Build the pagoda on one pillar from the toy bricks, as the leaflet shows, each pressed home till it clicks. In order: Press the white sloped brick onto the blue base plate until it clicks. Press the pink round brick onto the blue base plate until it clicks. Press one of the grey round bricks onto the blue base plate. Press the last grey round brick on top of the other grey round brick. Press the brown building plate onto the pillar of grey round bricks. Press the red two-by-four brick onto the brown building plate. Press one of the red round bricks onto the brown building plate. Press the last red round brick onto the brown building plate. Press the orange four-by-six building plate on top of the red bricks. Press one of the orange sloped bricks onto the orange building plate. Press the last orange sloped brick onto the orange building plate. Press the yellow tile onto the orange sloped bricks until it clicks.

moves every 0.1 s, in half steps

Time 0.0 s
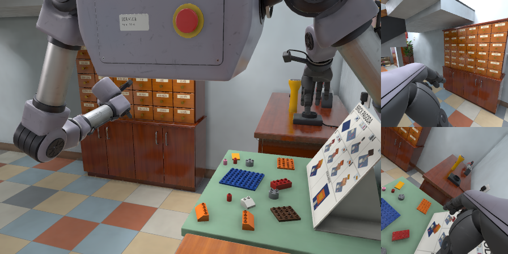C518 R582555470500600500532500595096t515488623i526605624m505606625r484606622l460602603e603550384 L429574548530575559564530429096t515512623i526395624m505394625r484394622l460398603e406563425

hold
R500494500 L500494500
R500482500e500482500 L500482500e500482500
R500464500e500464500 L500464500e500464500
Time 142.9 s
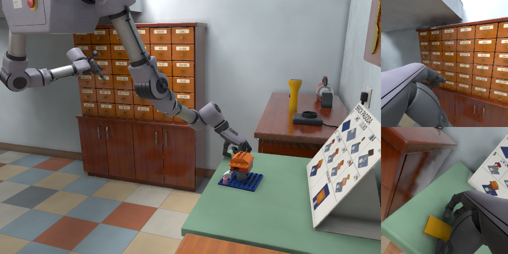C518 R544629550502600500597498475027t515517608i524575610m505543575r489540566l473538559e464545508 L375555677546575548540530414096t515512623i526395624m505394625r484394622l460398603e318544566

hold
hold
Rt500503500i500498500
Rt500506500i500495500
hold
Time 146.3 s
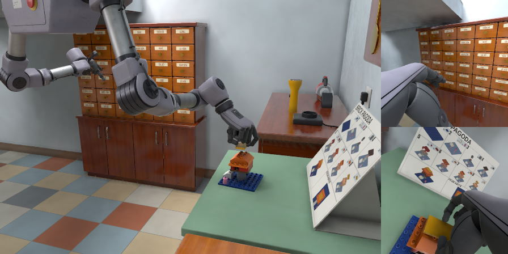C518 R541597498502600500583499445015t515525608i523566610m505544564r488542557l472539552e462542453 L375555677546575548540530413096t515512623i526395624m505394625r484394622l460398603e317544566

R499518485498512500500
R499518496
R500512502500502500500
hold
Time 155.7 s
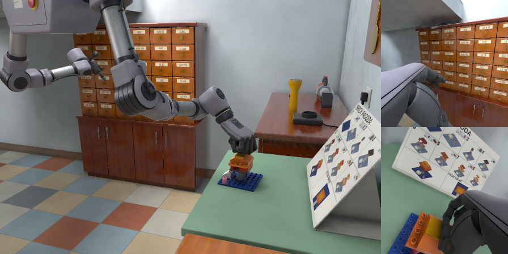C518 R541605496504600500582497442000t516541602i521551604m505543570r489540562l473538556e459544455 L376555677547575548540530413096t515512623i526395624m505394625r484394622l460398603e318544566

R482534496i499492498
R488522497t500502502i500497501m500500501r500500501l500500501
R492510498t499495505i500505504m500500504r500500504l500500503
R496504499t499492506i501509505m500500505r500500505l500500504
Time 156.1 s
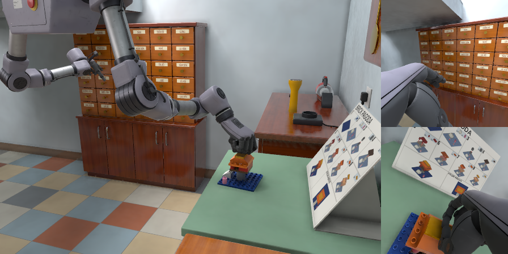C518 R541604497502600499581498442000t516540604i521552605m505543571r489540563l473538558e460544455 L375555677546575548540530414096t515512623i526395624m505394625r484394622l460398603e318544566

R498492500t499491505i501511505
R498476500t499491505i501511505
R487460501499500496500t499494503
R470450503498500483500t500499501i500500501
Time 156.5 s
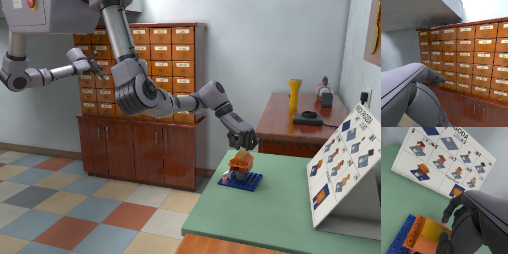C518 R540598497504600499581496442007t515531609i522564611m505543574r489540566l473538560e461543454 L375555677546575548540530413096t515512623i526395624m505394625r484394622l460398603e318544566

R450452502498500473500t500499500i500499499
R439458504497500468500t500496499i500503499
R441460505498500467500t500492501i501507499
R450466504498500467500t500489500i501510500
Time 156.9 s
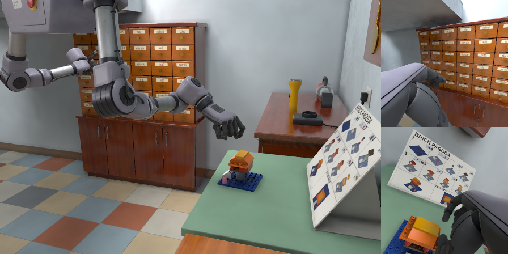C518 R529589497526597497578477442014t515526609i523567610m505543574r489540566l473538560e446545451 L375555677546575548540530414096t515512623i526395624m505394625r484394622l460398603e318544566

R462476503498500473500t501490500i501511500
R479488503500500484500t500489502i501511503
R496496501499500494500t500489507i501510507
R502500500t500488512i501509511
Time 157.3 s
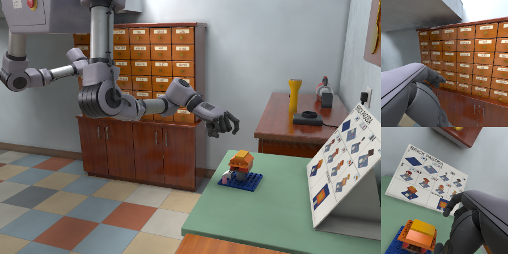C518 R526587498535594496576469442035t515512614i524581615m505543574r489540566l473538560e437545452 L375555677546575548540530414096t515512623i526395624m505394625r484394622l460398603e318544566

Rt500489513i500507512
Rt500490508i500507508
Rt500491503i501511504
Rt500489501i501511502
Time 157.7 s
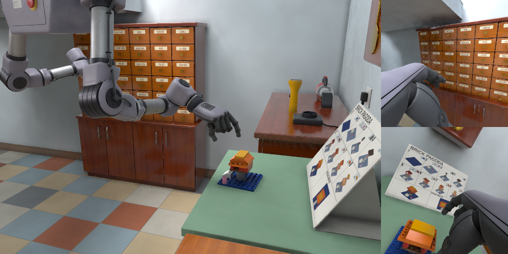C518 R526587498535594496576469442054t515499624i525594626m505543574r489540566l473538560e437545452 L375555677546575548540530414096t515512623i526395624m505394625r484394622l460398603e318544566

Rt500490500i501513500
Rt500492499i501509499
Rt500495499
hold
hold
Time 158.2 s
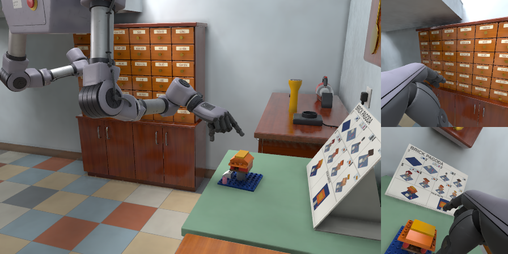C518 R526587498535594496576469442070t515488623i526604625m505543574r489540566l473538560e437545452 L375555677546575548540530414096t515512623i526395624m505394625r484394622l460398603e318544566

hold
hold
hold
hold
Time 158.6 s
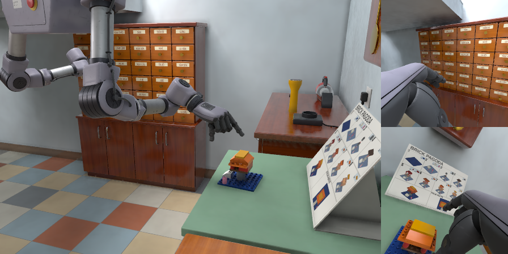C518 R526587498535594496576469442070t515488623i526604625m505543574r489540566l473538560e437545452 L375555677546575548540530414096t515512623i526395624m505394625r484394622l460398603e318544566

hold
hold
hold
hold
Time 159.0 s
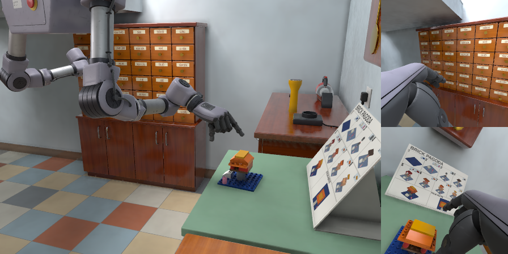C518 R526587498535594496576469442070t515488623i526604625m505543574r489540566l473538560e437545452 L375555677546575548540530414096t515512623i526395624m505394625r484394622l460398603e318544566

done
